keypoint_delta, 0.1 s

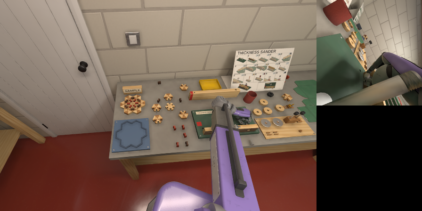R 540 783 463, 43 80 -42, 89 -44 8, 0, tips 15 35 122, 16 62 122, 7 32 72, -8 29 66, -17 31 58. Base. Camera 831, 0 80 60, 100 0 0

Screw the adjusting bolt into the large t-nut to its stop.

R501501500499499500499499500t501500500i500501500m500500501r500500501l500500499 B500500500
